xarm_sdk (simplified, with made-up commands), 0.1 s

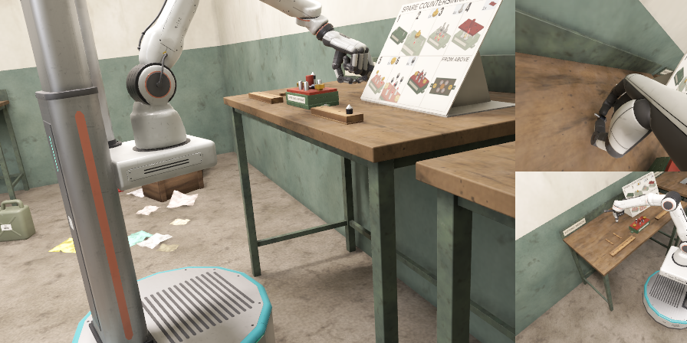R 735 -130 892, 2 -3 -100, 49 -87 4, 2, tips 25 49 154, 26 82 156, 9 63 92, -15 60 81, -31 59 74. Base. Camera -375 -1227 1058, 50 82 -28, 83 -55 -11
arm.set_servo_cartesian([735.4, -130.3, 891.5, 177.9, -0.2, 29.3])
arm.set_gripper_position(11)
arm.move_thumb(24.7, 49.5, 154.1)
arm.move_index(25.7, 82.1, 156.1)
arm.move_middle(9.0, 62.8, 91.6)
arm.move_ring(-14.5, 59.7, 81.5)
arm.move_little(-30.9, 59.1, 74.4)
base.move(0.0, 0.0, 0.0)

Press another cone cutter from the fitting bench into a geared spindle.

arm.set_servo_cartesian([734.5, -130.5, 896.4, 177.6, 0.2, 29.6])
arm.set_gripper_position(0)
arm.move_thumb(25.0, 52.9, 153.2)
arm.move_index(26.7, 79.6, 155.0)
arm.move_middle(9.0, 62.7, 91.5)
arm.move_ring(-14.8, 60.1, 81.1)
arm.move_little(-30.4, 59.0, 74.4)
